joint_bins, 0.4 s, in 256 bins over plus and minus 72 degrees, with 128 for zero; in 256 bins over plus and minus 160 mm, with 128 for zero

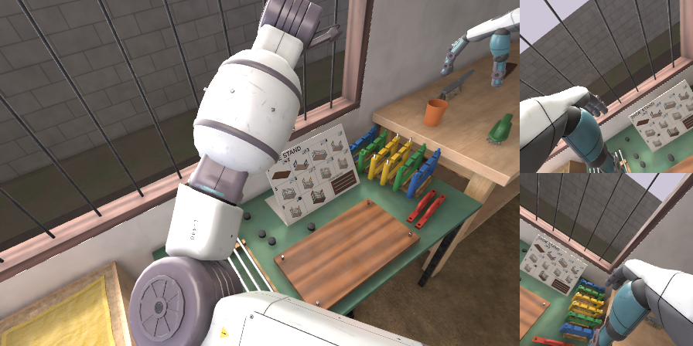R joints 10 112 10 124 87 -54 45, 569 -408 539, 0 0 -100, 100 -1 0, 112, tips 21 -9 153, 34 122 155, 9 125 154. L joints 92 39 -52 106 56 -101 50, 725 147 575, 1 1 -100, -100 2 0, 112, tips 22 9 153, 34 -121 155, 9 -125 154. Torso joints 542. Base. Camera 211 444 918, 68 -30 -67, -51 -85 -13

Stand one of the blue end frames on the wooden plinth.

121 116 118 129 102 140 133 172 128 139 128 128 116 128 128 117 128 112 144 134 137 138 148 103 172 128 117 128 128 139 128 128 139 128 128 128 128 128
